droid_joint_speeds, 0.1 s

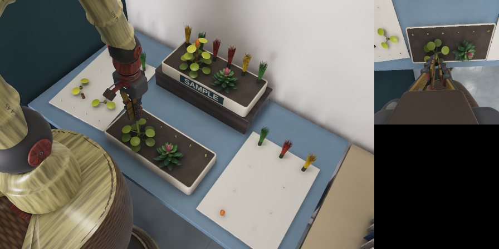R joints -8 -5 55 111 -1 18 9, 379 47 207, 0 -1 -100, 0 -100 1, 9. Torso joints 380. Base. Camera -54 -436 1053, 48 32 -82, 58 -81 3

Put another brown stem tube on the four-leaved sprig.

[0.00, 0.09, 0.06, -0.06, -0.01, -0.10, 0.01, 1.00, 0.000, 0.000, 0.000, 0.00]
